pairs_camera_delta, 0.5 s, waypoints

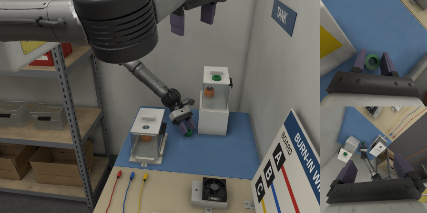R 83 -212 667, 3 77 63, -77 42 -48, 94. L 133 107 1226, 47 85 -23, -81 31 -51, 39. Camera 750, -2 -86 -51

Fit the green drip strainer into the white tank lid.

L: position x=-51 y=-126 z=-116 rotation rx=-0.3 ry=-3.0 rz=-1.8 grip=-7
